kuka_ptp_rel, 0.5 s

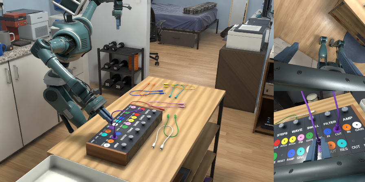R joints 38 107 -76 83 -21 7 129, 375 -734 908, 73 -30 -61, -39 -92 -1, 11. L joints -20 126 52 115 -48 97 -130, 331 251 1153, 0 0 -100, 0 -100 0, 110. Torso joints 357. Base. Camera 546 -1992 1621, -3 91 -41, 100 4 1

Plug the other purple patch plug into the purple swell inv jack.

R: PTP_REL {A1 2.59, A2 -0.93, A3 -3.08, A4 0.85, A5 0.33, A6 -2.18, A7 -1.60}
R: GRIP(0.0)
